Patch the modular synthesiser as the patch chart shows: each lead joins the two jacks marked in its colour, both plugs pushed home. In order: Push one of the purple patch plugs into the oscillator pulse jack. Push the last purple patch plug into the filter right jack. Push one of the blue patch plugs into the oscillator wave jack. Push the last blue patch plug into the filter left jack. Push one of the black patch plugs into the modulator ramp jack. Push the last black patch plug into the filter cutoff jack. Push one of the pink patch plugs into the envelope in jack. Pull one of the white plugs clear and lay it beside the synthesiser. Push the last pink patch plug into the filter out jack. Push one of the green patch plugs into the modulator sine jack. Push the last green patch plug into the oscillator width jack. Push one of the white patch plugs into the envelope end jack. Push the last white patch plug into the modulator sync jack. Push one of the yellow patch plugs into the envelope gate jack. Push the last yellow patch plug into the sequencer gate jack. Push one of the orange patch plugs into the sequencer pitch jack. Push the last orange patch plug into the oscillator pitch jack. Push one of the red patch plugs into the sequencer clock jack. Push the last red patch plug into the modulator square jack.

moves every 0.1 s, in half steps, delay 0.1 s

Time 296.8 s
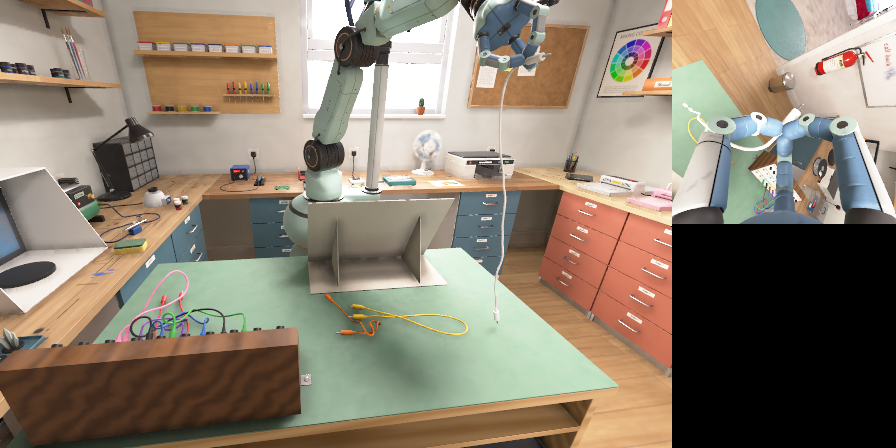C522 R579487386517564426423462449002t500490632i506503630m491506632e515467498

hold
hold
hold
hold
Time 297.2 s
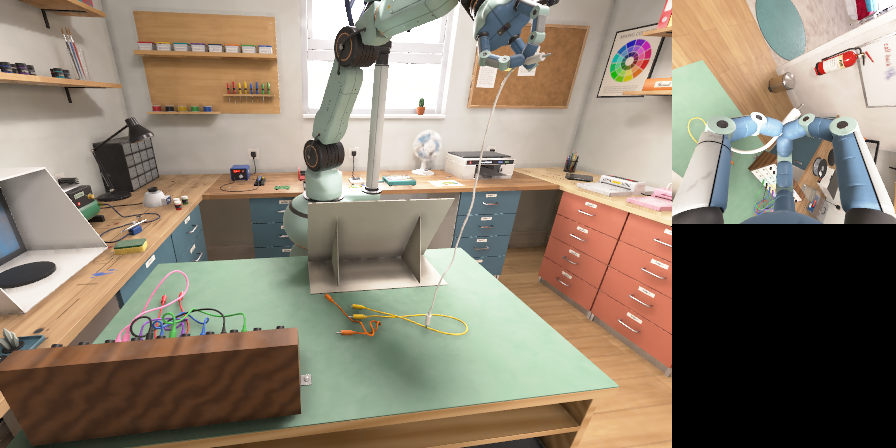C522 R579487386517564426423462449002t500490632i506503630m491506632e515467498

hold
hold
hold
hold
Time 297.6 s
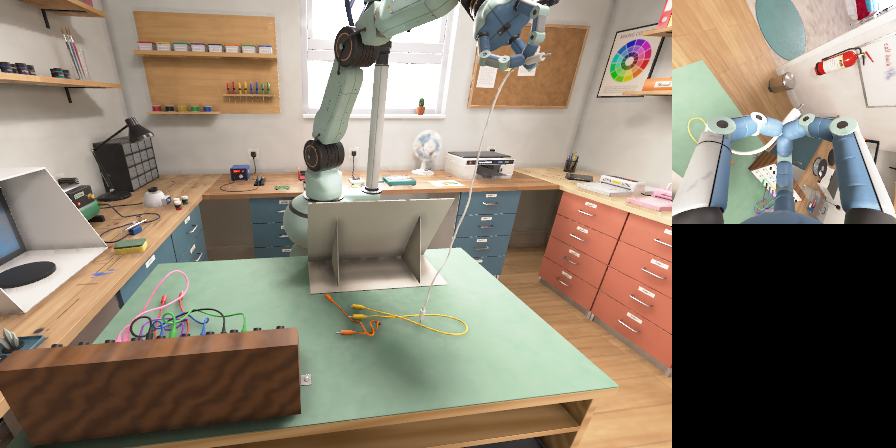C522 R579487386517564426423462449002t500490632i506503630m491506632e515467498

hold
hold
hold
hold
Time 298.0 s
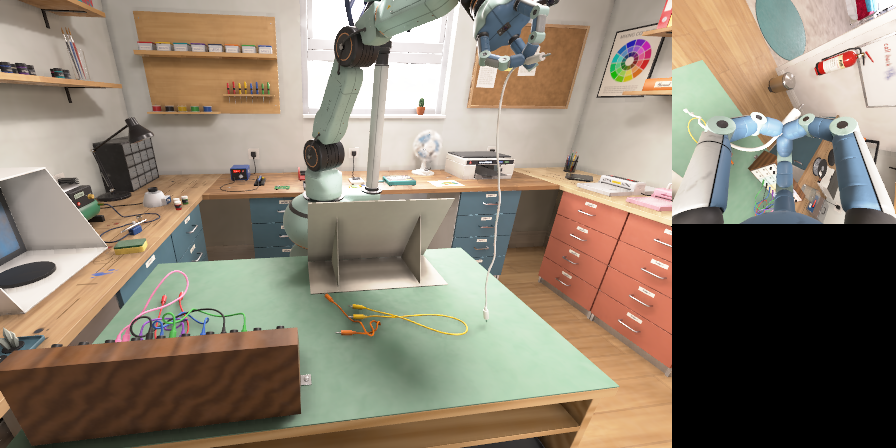C522 R579487386517564426423462449002t500490632i506503630m491506632e515467498

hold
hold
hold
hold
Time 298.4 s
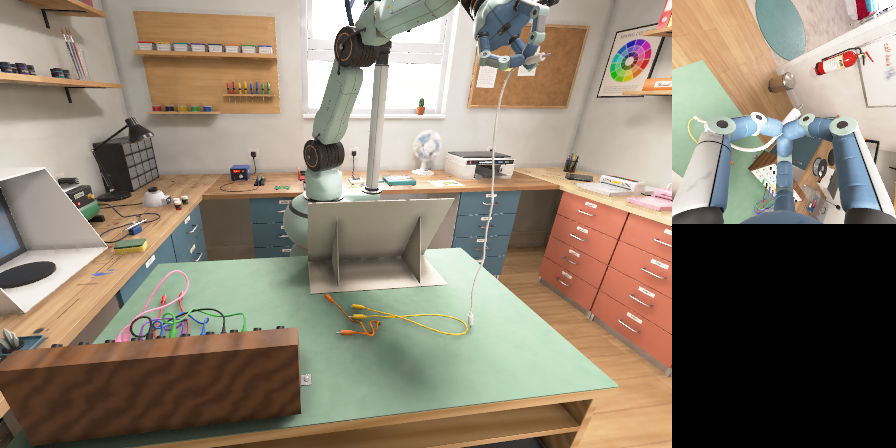C522 R579487386517564426423462449002t500490632i506503630m491506632e515467498

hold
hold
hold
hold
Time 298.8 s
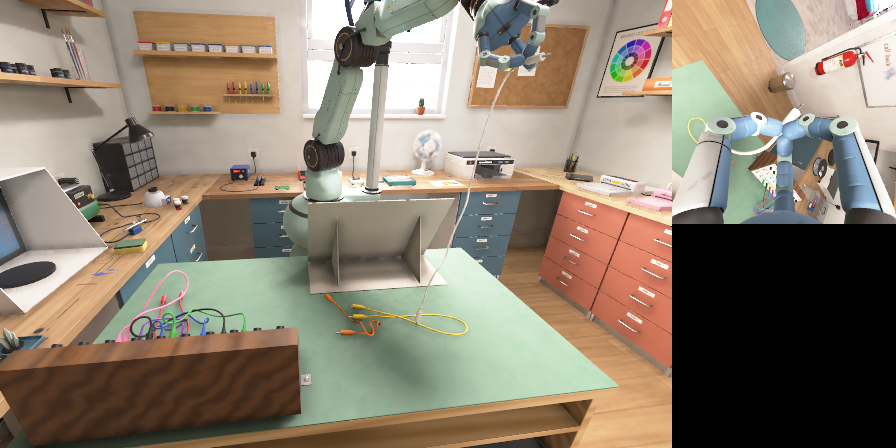C522 R579487386517564426423462449002t500490632i506503630m491506632e515467498

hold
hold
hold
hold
